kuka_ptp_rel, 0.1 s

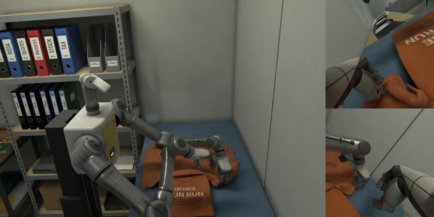R joints 46 25 -56 121 10 -88 61, 605 21 223, 24 8 -97, 92 30 26, 32, tips 15 27 134, 25 75 135, 6 75 135, -11 75 131. L joints 39 19 -21 78 57 -78 -41, 705 132 43, 0 0 -100, -35 94 0, 0, tips 16 -35 134, 24 -51 135, 5 -51 135, -11 -52 131. Torso joints 762. Base. Camera 544 -1156 1077, -11 91 -40, 99 9 -7

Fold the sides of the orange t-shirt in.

R: GRIP(31.8)
L: PTP_REL {A1 -0.03, A2 0.76, A3 0.53, A4 1.46, A5 0.49, A6 -1.18, A7 0.66}
